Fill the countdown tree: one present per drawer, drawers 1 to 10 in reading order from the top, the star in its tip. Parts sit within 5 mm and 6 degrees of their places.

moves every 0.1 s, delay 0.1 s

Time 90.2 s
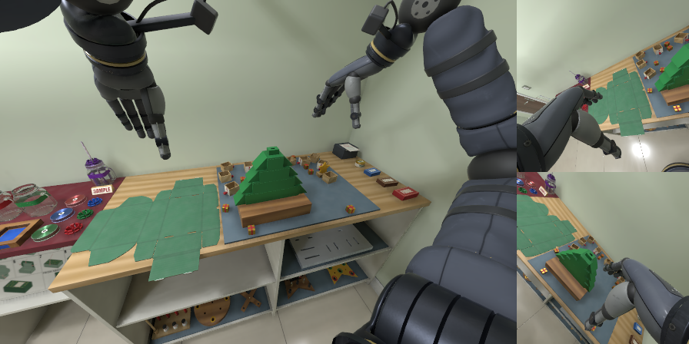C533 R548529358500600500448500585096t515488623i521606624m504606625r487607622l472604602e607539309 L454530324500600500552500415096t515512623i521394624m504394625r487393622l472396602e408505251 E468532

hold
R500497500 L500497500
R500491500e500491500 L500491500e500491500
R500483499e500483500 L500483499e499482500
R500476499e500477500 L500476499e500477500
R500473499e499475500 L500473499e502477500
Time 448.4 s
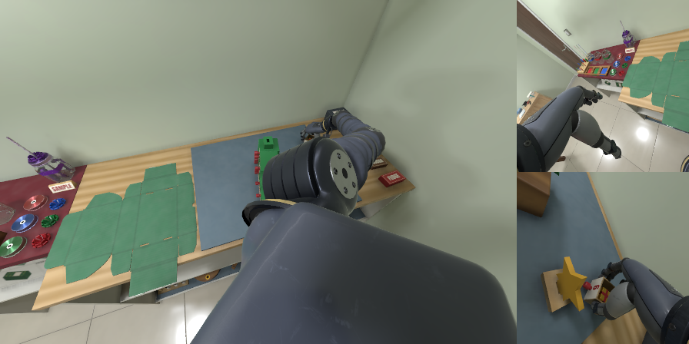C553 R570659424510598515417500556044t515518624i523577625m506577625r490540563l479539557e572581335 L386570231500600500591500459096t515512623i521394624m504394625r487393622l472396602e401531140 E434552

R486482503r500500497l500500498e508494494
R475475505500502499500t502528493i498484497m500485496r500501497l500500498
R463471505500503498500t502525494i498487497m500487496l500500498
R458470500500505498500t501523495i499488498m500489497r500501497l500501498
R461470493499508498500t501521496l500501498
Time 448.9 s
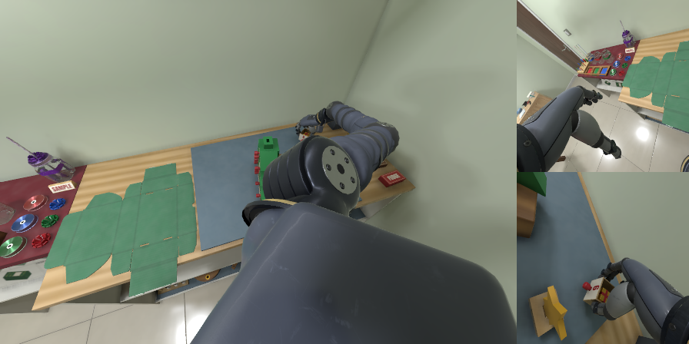C553 R557646426512598514420502559044t515517624i523576625m506576625r490541559l479540553e579571333 L386570231500600500591500459096t515512623i521394624m504394625r487393622l472396602e400531140 E434552

R471472485499510499500t501520496i499489498m500490497r500501498e513455497
R480475479500511500500l500501499e512453494
R489479476500512501500t501520496r500501499l500501499e511459491
R495483475499512501500t501521496e509465488
R499488475499512501500t502523495i499488498m499489497e507472489
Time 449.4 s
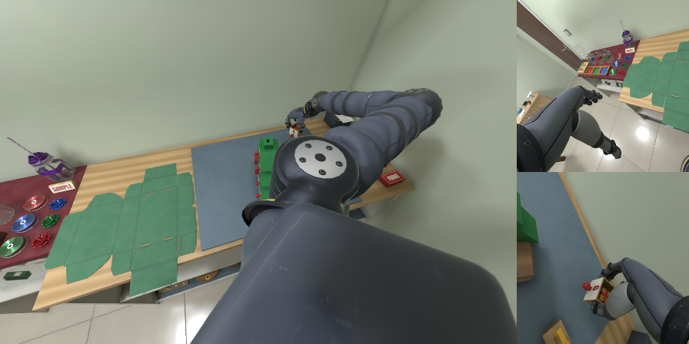C553 R545634418516598512431503572045t515516624i524576625m507576625r490542556l478542551e584552331 L386571231500600500591500459096t515512623i521394624m504394625r487393622l472396602e401531140 E434552

R501491476500511500500t502524495e508480486
R505493475500512500500m499488497e510488482
R508495472499514501500i499487498e513497477
R512500467499517501500e518509468
R516504462500520500500
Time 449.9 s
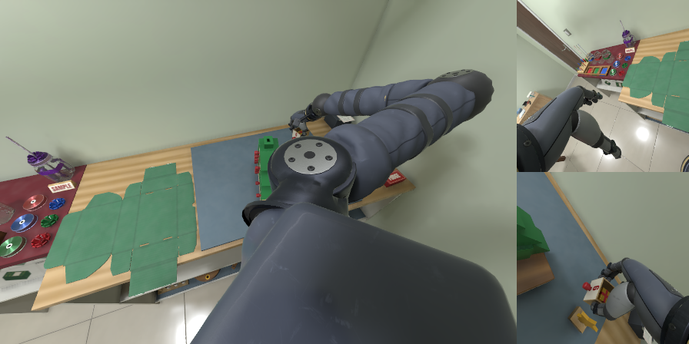C553 R547629404518598507449503586044t515517624i524576625m506576625r490542556l478542551e589542321 L386570231500600500591500459096t515512623i521394624m504394625r487393622l472396602e401531140 E434552

R519510461500522500500e515517465
R520515464500521500500e510507473
R519520468500521500500e506503482
R520527471500521500500e503503490
R521535474500522501500e501506497 Le500500500
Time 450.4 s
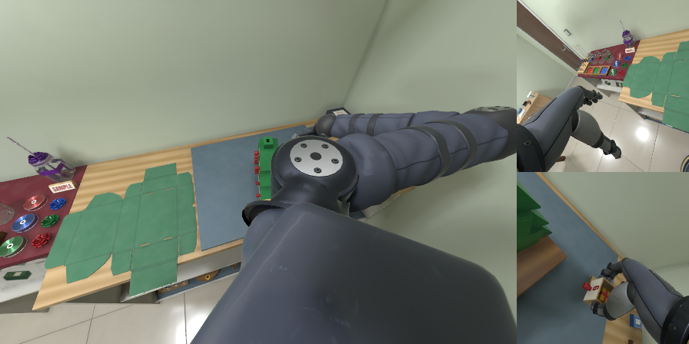C553 R557637382519598500489502599044t515517624i524576626m506576625r490542556l478542551e596549304 L386570231500600500591500459096t515512623i521394624m504394625r487393622l472396602e401531140 E434552

R522540476500522501500e499510502 Le500499501
R519537480501519500500e498511506
R512528487501514500500e497509509
R507516493501508500500e498505506
R503507497500503500500e499502503
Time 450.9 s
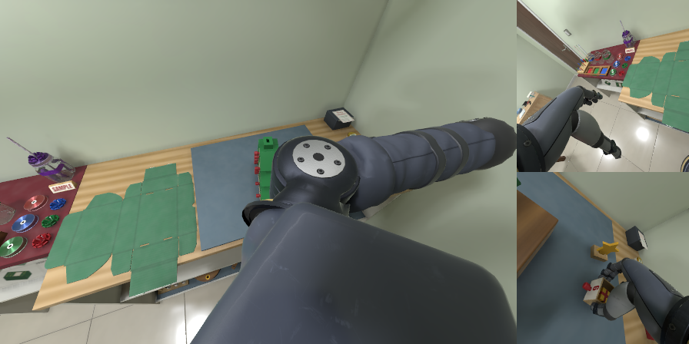C553 R566654372517598495521501598044t515517624i524576626m506576625r490542556l478542551e596554306 L386571231500600500591500459096t515512623i521394624m504394625r487393622l472396602e400531140 E434552

Re499499503
hold
R500499500
R500500500
R500502500e499499503
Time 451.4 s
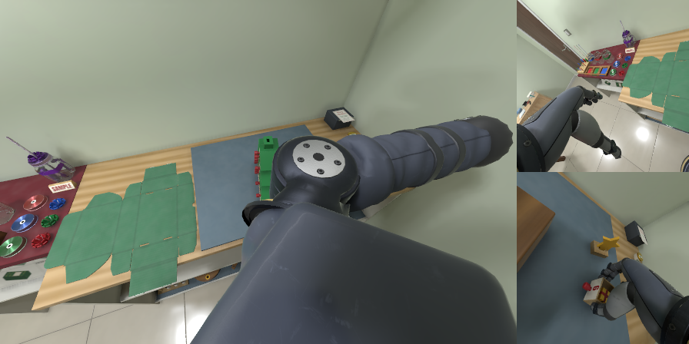C553 R567655371517598495523501597044t515517624i524576626m506576625r490542556l478542551e595554307 L386570231500600500591500459096t515512623i521394624m504394625r487393622l472396602e401531140 E434552

R500505500501499500500e499499504
R501507500502499500500e499500504
R501506500e498501505
R500504499e498496507
Re499495505
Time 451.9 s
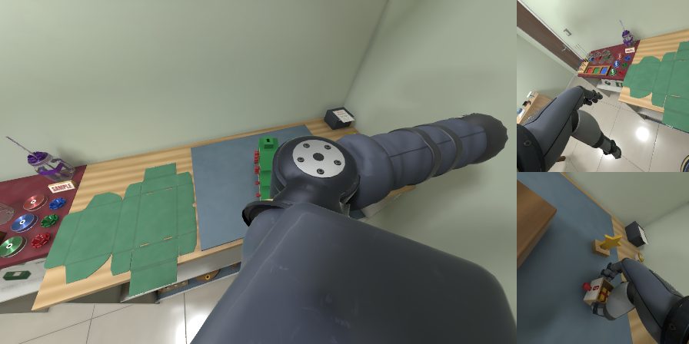C553 R567658371517598497522499597044t515517624i524576626m506576625r490542556l478542551e595554309 L386570231500600500591500459096t515512623i521394624m504394625r487393622l472396602e401531140 E434552

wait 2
R500500500
hold
Rt500512498i499494499m500494498
Rt501500500i500499500m500499500
Rt500499500i500502500m500501500
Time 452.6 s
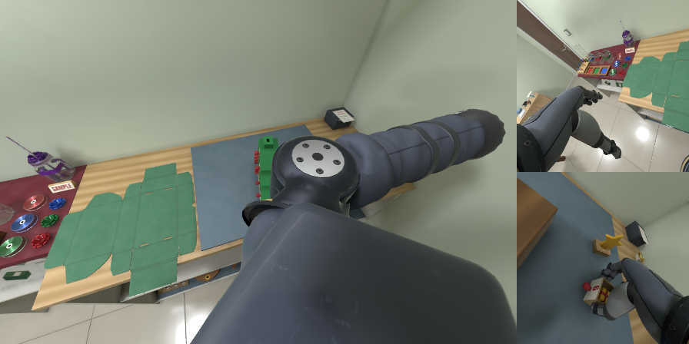C553 R567658371517599497522499597045t515516624i524576626m506576625r490542556l478542551e594553310 L386570231500600500591500459096t515512623i521394624m504394625r487393622l472396602e401531140 E434552

Rt500498500i500503500m500503500
Rt500497500i500504500m500504500
Rt500493500i500507500m500508500r500499502l500499501
Ri500507500r500497503l501497503
Rt500496500r500498506l500499504
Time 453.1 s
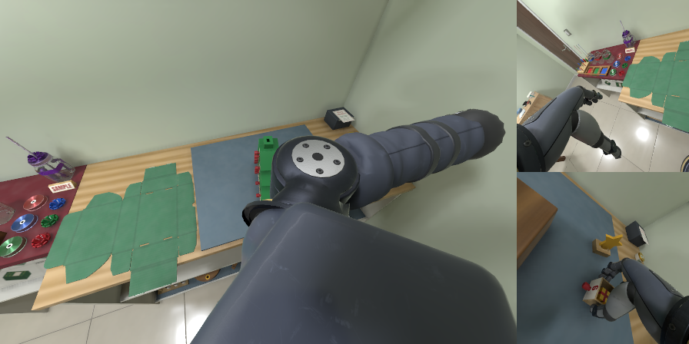C553 R567658371517599497522499597058t515510625i524583626m506583626r490542557l478541551e594553310 L386570231500600500591500459096t515512623i521394624m504394625r487393622l472396602e401531140 E434552

Rt500499500m500501500r500499504l500499503
Rr500500503l500501504
R500498500t500501500r500500502l501499504
R500494500r500500502l501499504e500491502
R500490500r500500502e497483507
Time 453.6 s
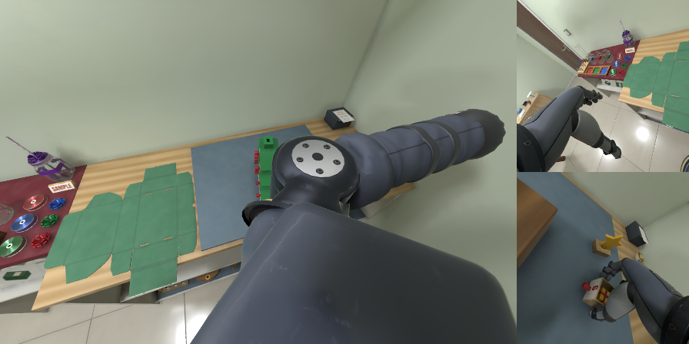C553 R567658371517599497522499597063t515508625i524586626m506585625r490540563l478540558e594551311 L386570231500600500591500459096t515512623i521394624m504394625r487393622l472396602e401531140 E434552

R500486500r500500502e496476510
R500485500r500500502e496477508
R500488500i500499500e497482505
R500493500e498487504
Re499495502
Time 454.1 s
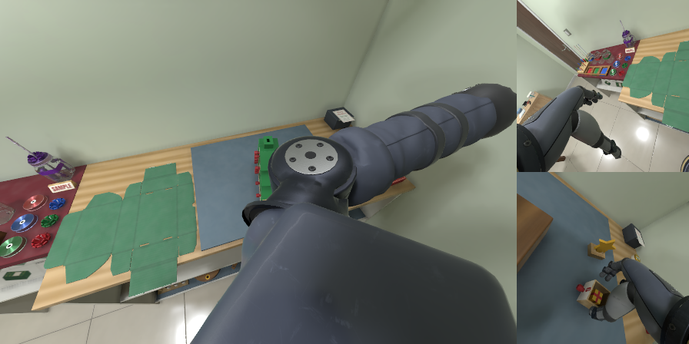C553 R567651371517598497522499597062t515508625i524585626m506585625r490540565l479539559e592542315 L386570231500600500591500459096t515512623i521394624m504394625r487393622l472396602e401531140 E434552

hold
hold
hold
hold
R502499500500499499500
R503499500499498498500
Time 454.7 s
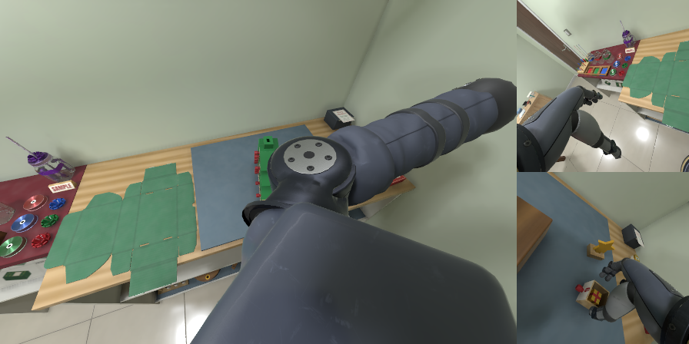C553 R567651371517598497522499598062t515508625i524585626m506585625r490540566l479539559e592541315 L386570231500600500591500459096t515512623i521394624m504394625r487393622l472396602e401531140 E434552

R505499501498498496500e499499502
R507499502497497495500e499499502
R509499502497496493500e498497504
R512499502496495491500e497496506
R513498502494495490500e497496506
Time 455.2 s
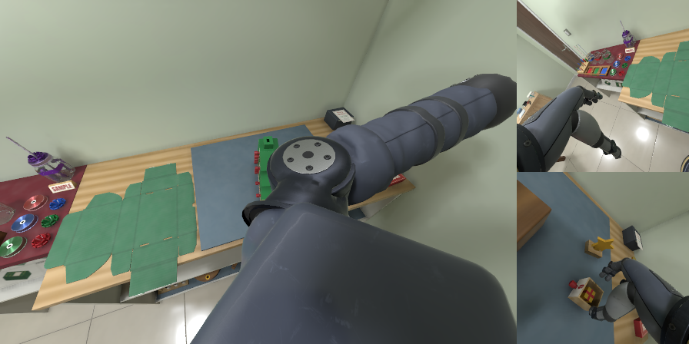C553 R572650372529596493515503599062t515508625i524585626m506585625r490540566l479539559e591540317 L386570231500600500591500459096t515512623i521394624m504394625r487393622l472396602e401531140 E434552

R515497502493494489500e496495507
R516496502492493488500e496494507
R517495502490492487500e495495508
R517494502489491486500e495495508
R518493502488491485500e493495511
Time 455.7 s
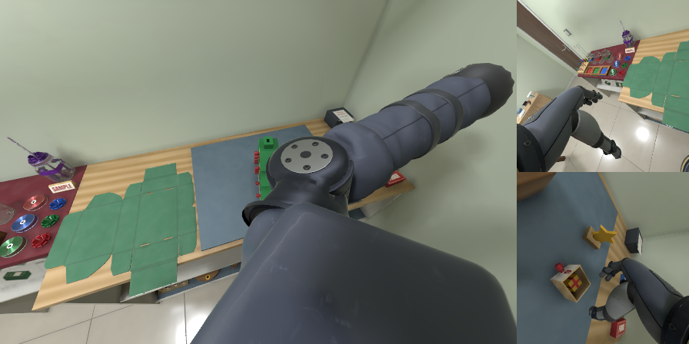C553 R582648372551584483504518598062t515508625i524585626m506585625r490540566l479539559e589537321 L386570231500600500591500459096t515512623i521394624m504394625r487393622l472396602e401531140 E434552

R518492501486490485500e493495511
R517491501484489485500e492495512
R516490501483489486500e492495511
R515490501481489486500e492496511
R514488500479488487500e491496512
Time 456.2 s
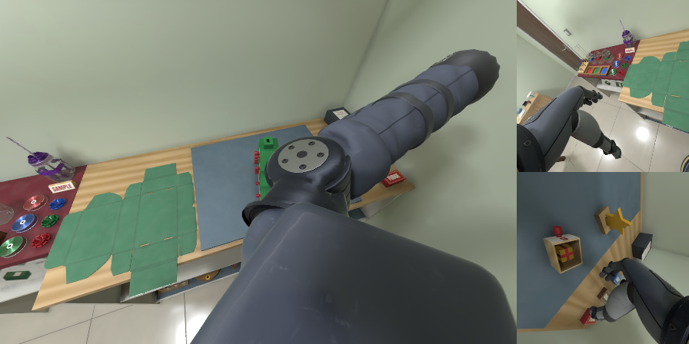C553 R592642372575560473494547588062t515508625i524585626m506585625r490540566l479539559e585534327 L386570231500600500591500459096t515512623i521394624m504394625r487393622l472396602e401531140 E434552

R512488501478487488500e490495513
R511488500477487489500e490497513
R508488500475487490500e489496513
R506488500474487492500e489497513
R503488500473487494500e489499513
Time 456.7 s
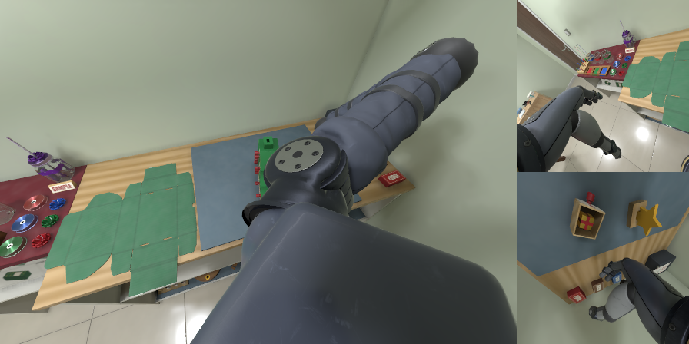C553 R598634372591532473488582556062t515508625i524585626m506585625r490540566l479539559e579533334 L386570231500600500591500459096t515512623i521394624m504394625r487393622l472396602e401531140 E434552

R500489501473487496500
R498491501472487498500
R496492500471486500500
R494493500471486503500
R492495501472487505500e488501512
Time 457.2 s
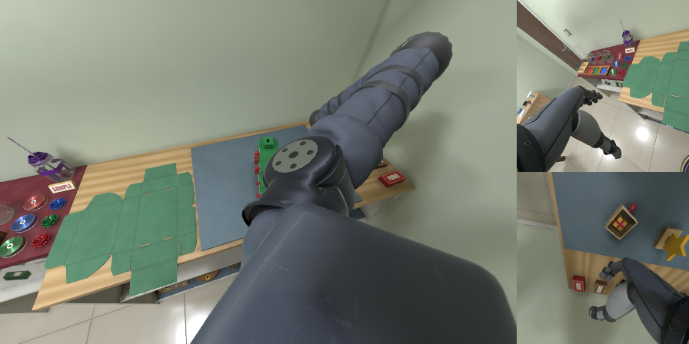C553 R596629373597519484481598503062t515508625i524585626m506585625r490540566l479539559e574533340 L386571231500600500591500459096t515512623i521394624m504394625r487393622l472396602e401531140 E434552

R491497501472487506500e486501513
R488498501473487508500e488502511
R486500501474487511500e489503510
R486501500475487512500e490503509
R485502499476488513500e490504509
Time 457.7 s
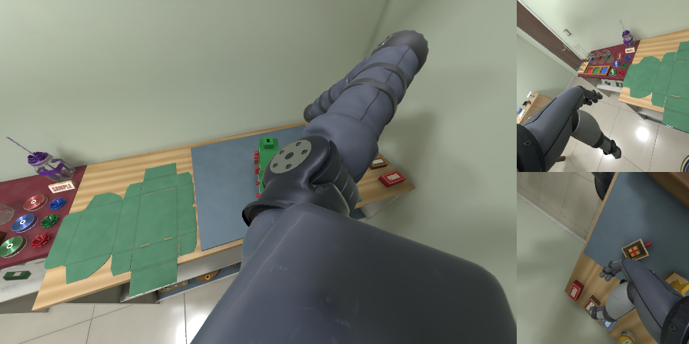C553 R591629374595529495472585455062t515508625i524585626m506585625r490540566l479539559e568533345 L386570231500600500591500459096t515512623i521394624m504394625r487393622l472396602e401531140 E434552

R483504500477488514500e490506509
R482505500478488515500e489505509
R482505499480489516500e490504508
R483506499482490516500e492504506
R483506498484490516500e492506507
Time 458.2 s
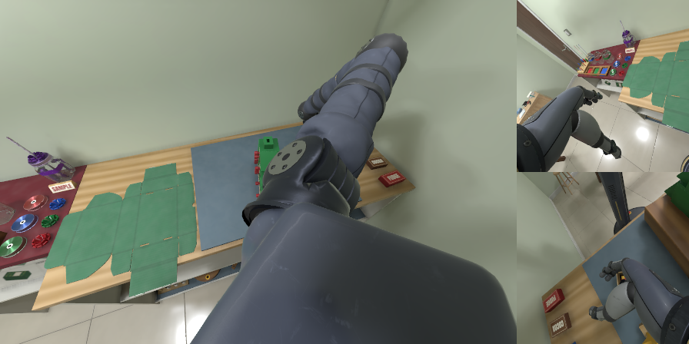C553 R581632374584554498466550420062t515508625i524585626m506585625r490540566l479539559e563535350 L386570231500600500591500459096t515512623i521394624m504394625r487393622l472396602e401531140 E434552

R483506498485491516500e493504505
R483505498486492516500e493504505
R483505499488493515500
R485505498490494513500
R486505499492494513500
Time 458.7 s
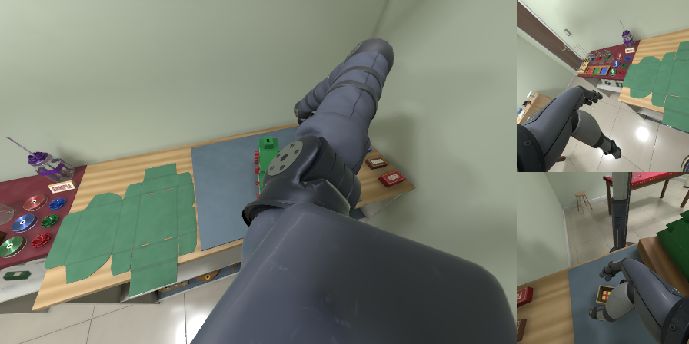C553 R570636373563577493470516406062t515508625i524585626m506585625r490540566l479539559e559539353 L386571231500600500591500459096t515512623i521394624m504394625r487393622l472396602e401531140 E434552

R488504499493495511500
R490503499494496509500e495502503
R492502499495497508500e495499502
R494502499497497506500
R495501499498498504500
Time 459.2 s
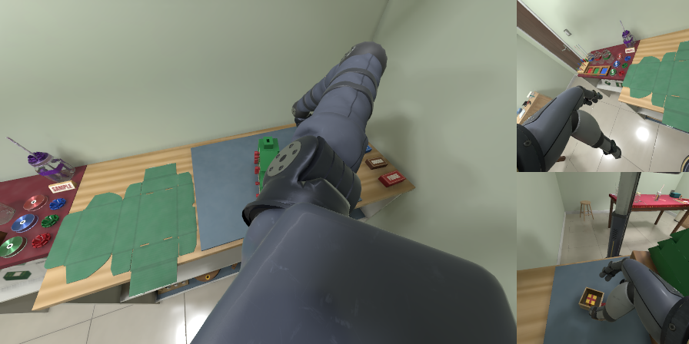C553 R564638372551585489476502403062t515508625i524585626m506585625r490540566l479539559e557540354 L386571231500600500591500459096t515512623i521394624m504394625r487393622l472396602e401531140 E434552

hold
hold
R500504500
R499508499
R499512499
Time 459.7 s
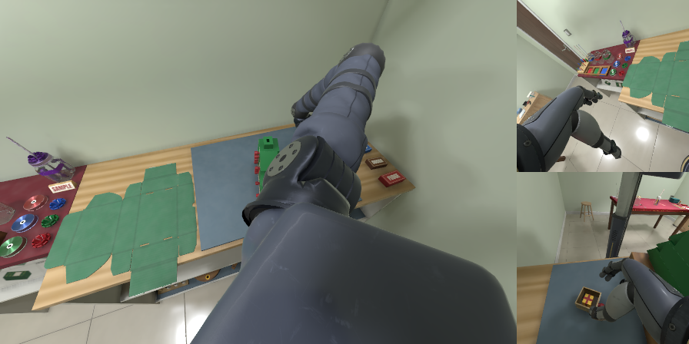C553 R563640372549586488477500403062t515508625i524585626m506585625r490540566l479539559e557541355 L386570231500600500591500459096t515512623i521394624m504394625r487393622l472396602e401531140 E434552

R499516500
R498521499
R499523498500499501500
R501524498
R503523499500500500500
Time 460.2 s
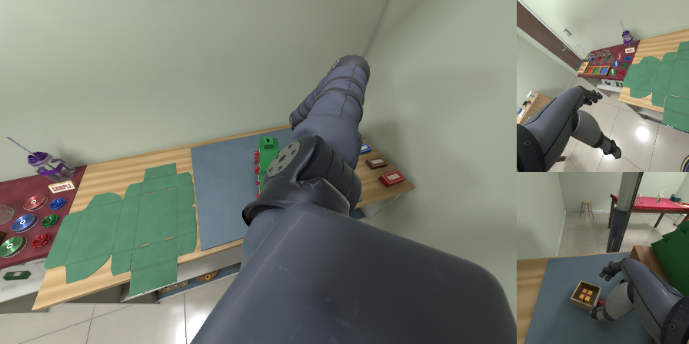C553 R563651371548587489478500403062t515508625i524585626m506585625r490540566l479539559e552549357 L386570231500600500591500459096t515512623i521394624m504394625r487393622l472396602e401531140 E434552

R503521499
R504517499
R503512499
R502506499
R501502499
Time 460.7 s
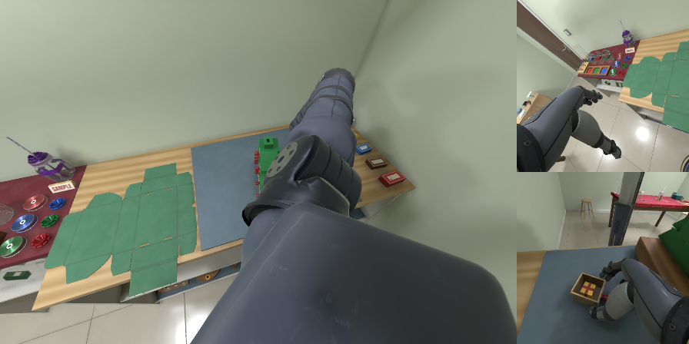C553 R564659371549587488477500403062t515508625i524585626m506585625r490540566l479539559e549555359 L386570231500600500591500459096t515512623i521394624m504394625r487393622l472396602e401531140 E434552

hold
R500500500
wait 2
R501500500
hold
R502500501
R503499501
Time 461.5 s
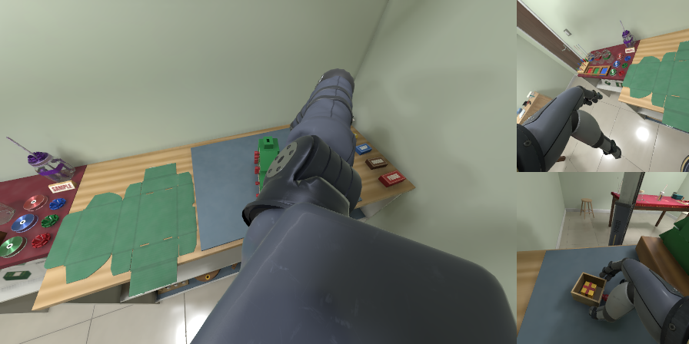C553 R565659371548587489477500403062t515508625i524585626m506585625r490540566l479539559e548555359 L386570231500600500591500459096t515512623i521394624m504394625r487393622l472396602e401531140 E434552

hold
R502500500
R501500500500501500500
hold
hold
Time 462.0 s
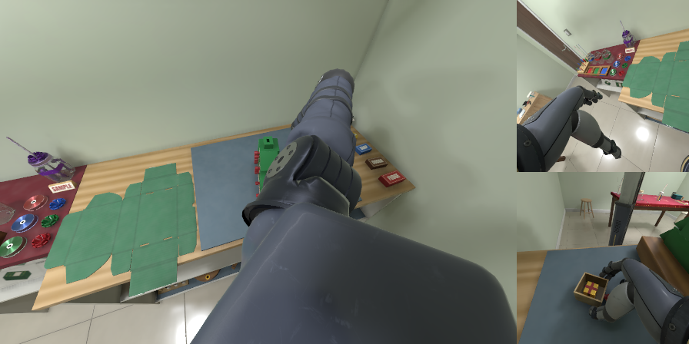C553 R566659371548587488476500403062t515508625i524585626m506585625r490540566l479539559e549555359 L386570231500600500591500459096t515512623i521394624m504394625r487393622l472396602e401531140 E434552

hold
Rt500508500i500492500m500491500
Rt500511500i500489500m500488500
Rt500511500i500489500
Rt500506499i500497499m500497499
Rt501517497i499494499m500494498r500501498l500501498
Rt502528493i499489498m500489496r500500497l501500497
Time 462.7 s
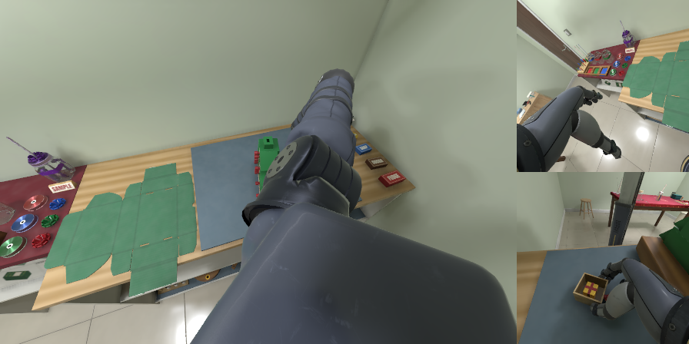C553 R566659371548587488476500403047t515515625i524577625m506577626r490540565l479539559e549555359 L386570231500600500591500459096t515512623i521394624m504394625r487393622l472396602e401531140 E434552

R500498500t502529493i499487498m500487496l501500497
R500495500t502530492i499483497m499483495r500500497l501500498
R499487503r500500497l500500498
R498476507500499499500l500500498
R497465512500498498500t503528493i498485497m500485496r500500497l500500498
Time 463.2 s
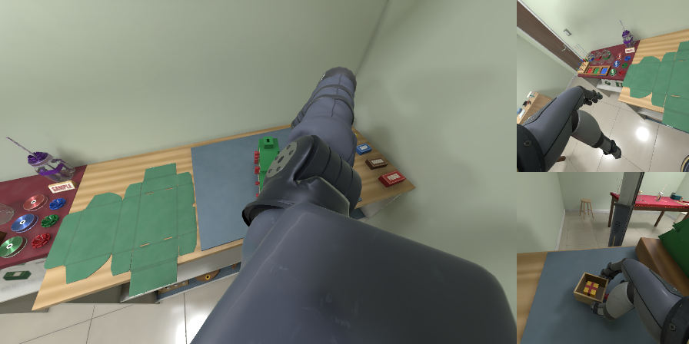C553 R565657372548587488477500403044t515517624i524576625m506576625r490540561l479539556e550553359 L386570231500600500591500459096t515512623i521394624m504394625r487393622l472396602e401531140 E434552

R494457518500498498500t502527493i498486497m500486496l500501498
R491452522500498499500t502525494i499487497m500487496r500501497l500501498
R487450524500497499500t502524495i499488498m499488497l500501498
R482450523500497498500t502523495
R477452521500497498500i499489498r499501499l500501499
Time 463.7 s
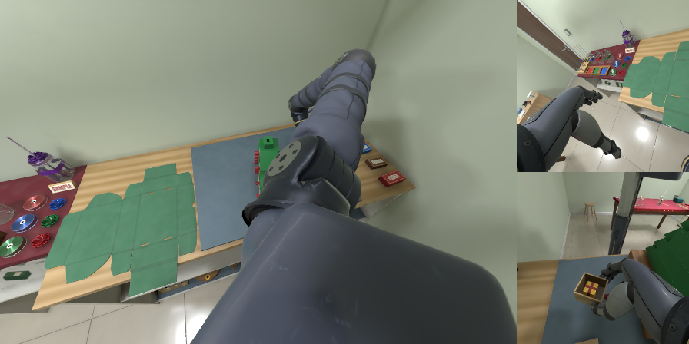C553 R561633382551586491481501402044t515517624i524576625m506576625r491541557l479540552e555543356 L386570231500600500591500459096t515512623i521394624m504394625r487393622l472396602e401531140 E434552

R475457518500497499500m500488497l500501499
R474463514500497500500
R475471510i499488498r500502499
R479480506499498499500
R483486504e490497504
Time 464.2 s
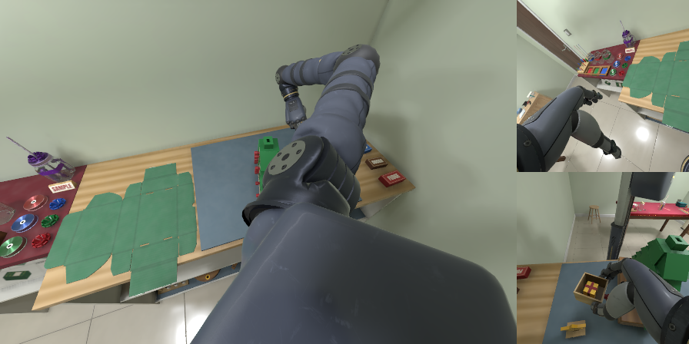C553 R548610391552585494486501401044t515517624i524576625m506576625r490542556l478542551e554543356 L386570231500600500591500459096t515512623i521394624m504394625r487393622l472396602e401531140 E434552

R484487503500499500500e489490504
R482488502500499500500e487488504
R478487501500498500500e484487505
R477486501e483486505
R473485501500498500500e481487505
